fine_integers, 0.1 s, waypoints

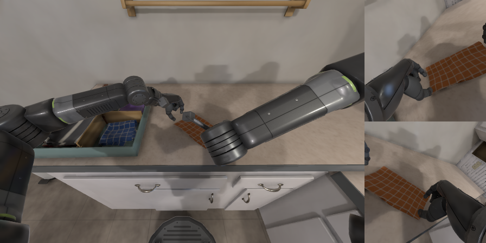R 374 -135 72, 26 0 -97, 74 -64 19, 21, tips 15 22 124, 16 72 126, 6 44 74, -10 41 66, -21 39 59. L 513 22 73, 5 -24 -97, -74 64 -20, 21, tips 15 -22 124, 15 -72 125, 7 -43 74, -10 -40 66, -22 -39 60. Base. Head 0 42. Camera 91 0 436, 72 0 -69, 0 -100 0
37394,-13503,7190,27331,12730,3579,2124,1490,2167,12450,1554,7200,12584,582,4382,7429,-985,4070,6571,-2131,3938,5944,51267,2198,7265,12606,-28009,3693,2110,1463,-2172,12437,1504,-7238,12538,662,-4327,7396,-995,-4022,6609,-2167,-3907,5959,0,0,0,12,7333

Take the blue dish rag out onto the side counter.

37780,-13905,8617,27621,13805,3238,2112,1517,2238,12456,1540,7214,12581,573,4378,7433,-987,4074,6587,-2110,3880,6009,50860,2625,8586,13445,-27383,2688,2120,1476,-2148,12439,1528,-7200,12543,658,-4323,7401,-997,-4023,6564,-2148,-3909,5963,-11,27,4,13,7207
